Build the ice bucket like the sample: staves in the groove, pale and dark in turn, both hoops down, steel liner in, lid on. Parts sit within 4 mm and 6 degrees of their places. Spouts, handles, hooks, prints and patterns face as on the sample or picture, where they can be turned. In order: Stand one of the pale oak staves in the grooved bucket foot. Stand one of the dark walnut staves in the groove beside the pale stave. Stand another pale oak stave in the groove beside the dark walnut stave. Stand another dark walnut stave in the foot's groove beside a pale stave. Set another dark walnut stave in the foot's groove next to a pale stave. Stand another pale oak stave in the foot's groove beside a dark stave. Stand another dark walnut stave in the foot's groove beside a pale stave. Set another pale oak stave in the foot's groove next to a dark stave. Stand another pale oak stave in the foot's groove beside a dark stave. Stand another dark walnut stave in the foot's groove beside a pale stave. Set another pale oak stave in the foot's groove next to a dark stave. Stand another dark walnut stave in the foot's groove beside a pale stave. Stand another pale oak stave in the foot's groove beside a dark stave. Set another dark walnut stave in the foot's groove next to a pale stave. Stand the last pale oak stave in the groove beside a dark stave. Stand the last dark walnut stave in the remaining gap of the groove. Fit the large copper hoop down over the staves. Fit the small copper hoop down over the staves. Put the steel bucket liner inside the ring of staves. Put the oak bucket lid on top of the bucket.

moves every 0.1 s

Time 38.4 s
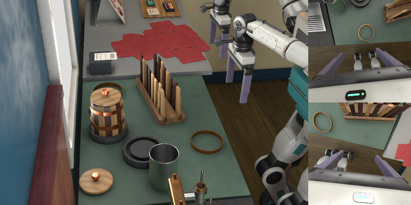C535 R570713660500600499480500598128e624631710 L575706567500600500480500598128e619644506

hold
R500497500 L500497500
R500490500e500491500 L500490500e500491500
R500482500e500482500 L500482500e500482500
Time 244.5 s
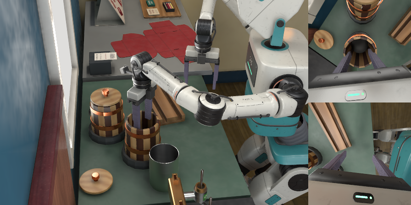C535 R548732615500600500598500481104e568645686 L489740563500600500552500586067e543685511

L500493500
L500486500
L502475499
L506468496e504481499
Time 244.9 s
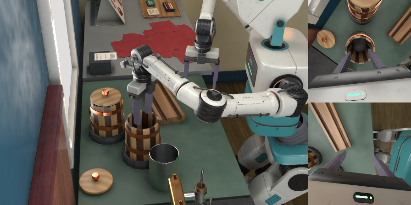C535 R548732615500600500598500481104e568645686 L490731562500600500552500586067e543682512

L520474487
L534486476e519491463
L538501466e525496454
L536512459e529503453
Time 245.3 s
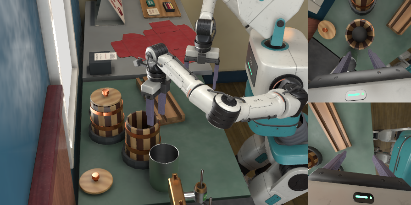C535 R549732615500600500598500481104e568645686 L504727551499600500552500585067e550678498

L525519453
L514520450
L506518453
L501515462
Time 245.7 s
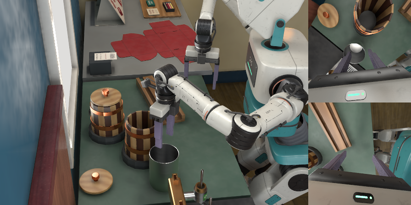C535 R548732615500600500598500481104e568645686 L509735530500600501552500586067e563683481

L498511474
L499507485
L499503493
hold
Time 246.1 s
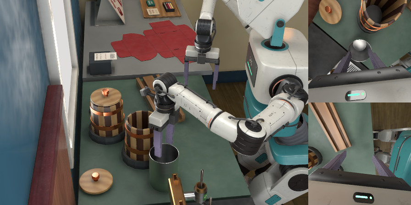C535 R548732615500600500598500481104e568645686 L508738524500600500552500586067e566686478

L500500500
hold
L500499500500500500491
hold
hold
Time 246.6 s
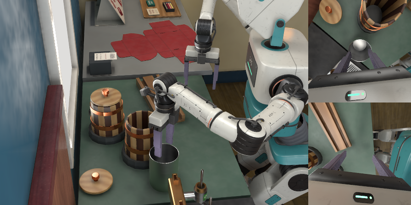C535 R548732615500600500598500481104e568645686 L508738524500600500552500586065e566686478

hold
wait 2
L500501500
L501505500
L501510500
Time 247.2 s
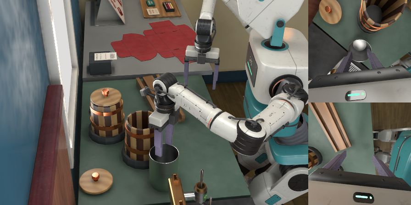C535 R548732615500600500598500481104e568645686 L509739524500600500552500586058e566686478

L501516500
L501519500
L500516500
L500511499
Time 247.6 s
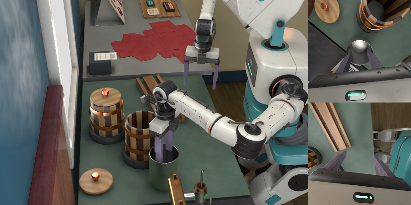C535 R548732615500600500598500481104e568645686 L509746524500600500552500585058e566689477

hold
L500501500
hold
hold
L500503500499500500517e499497501
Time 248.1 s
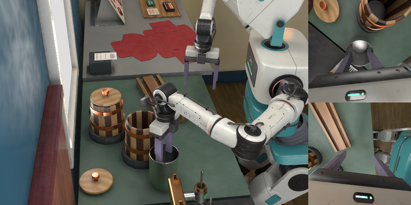C535 R548732615500600500598500481104e568645686 L509747524500600500552500586058e567689477

L500505500
L500503500500500500500
hold
hold
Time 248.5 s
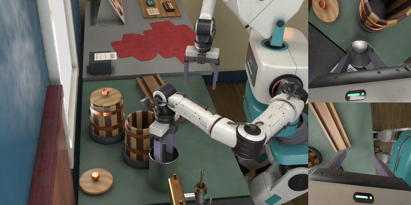C535 R548732615500600500598500481104e568645686 L509748524500600500552500586073e567689477

L500499500
L500494500
L501488501
L506481507
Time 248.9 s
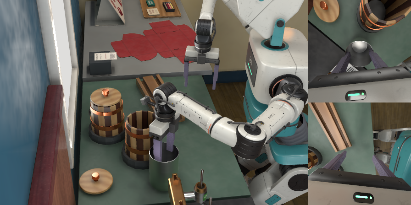C535 R548732615500600500598500481104e568645686 L509746524500600500552500586073e566688477

L513479514
L525483525
L534489535
L539493538e497492504
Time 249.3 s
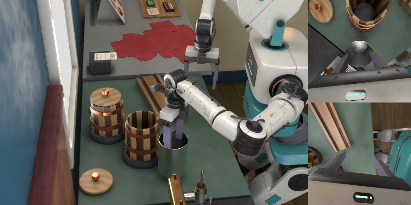C535 R548732615500600500598500481104e568645686 L519739534500600500552501586073e566686478

L540494539
L539494540
L538493539
L534494534
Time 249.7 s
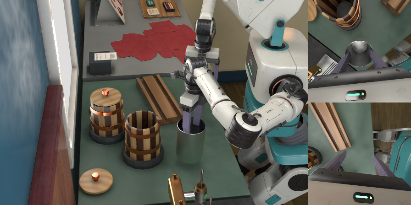C535 R548732615500600500598500481104e568645686 L534737549500600499552501586073e562682482

L528495528
L519497520
L511498512
L505498505
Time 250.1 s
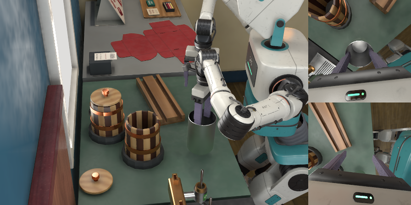C535 R548732615500600500598500481104e568645686 L546735560500600499552501586073e558679487

hold
hold
hold
hold
B500500498
